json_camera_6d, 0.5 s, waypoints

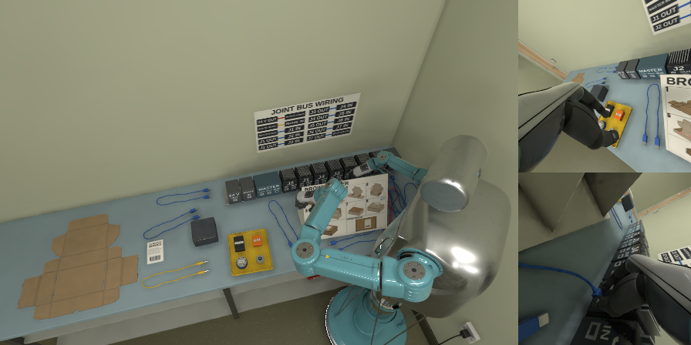R 539 25 1807, -2 34 94, -98 19 -9, 2, tips 15 35 124, 16 58 126, 7 45 63. L 193 149 1357, 5 63 78, 93 25 -26, 17, tips 15 -25 124, 15 -69 125, 7 -43 74. Base. Camera 1492, -5 -63 -78
{"right": {"position": [0.539, 0.025, 1.807], "rotation": [0.212, 0.922, -0.324, -0.977, 0.192, -0.093], "gripper": 0.002, "thumb": [0.015, 0.035, 0.124], "index": [0.016, 0.058, 0.126], "middle": [0.007, 0.045, 0.063]}, "left": {"position": [0.193, 0.149, 1.357], "rotation": [0.362, -0.736, 0.572, 0.931, 0.252, -0.265], "gripper": 0.017, "thumb": [0.015, -0.025, 0.124], "index": [0.015, -0.069, 0.125], "middle": [0.007, -0.043, 0.074]}, "base": [0.000, 0.000, 0.000]}

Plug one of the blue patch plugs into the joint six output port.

{"right": {"position": [0.539, 0.014, 1.814], "rotation": [0.213, 0.925, -0.314, -0.977, 0.195, -0.089], "gripper": 0.000, "thumb": [0.020, 0.074, 0.102], "index": [0.025, 0.018, 0.101], "middle": [0.007, 0.045, 0.063]}, "left": {"position": [0.193, 0.149, 1.357], "rotation": [0.362, -0.736, 0.572, 0.931, 0.252, -0.265], "gripper": 0.016, "thumb": [0.015, -0.024, 0.124], "index": [0.015, -0.069, 0.125], "middle": [0.006, -0.044, 0.074]}, "base": [0.000, 0.000, 0.000]}
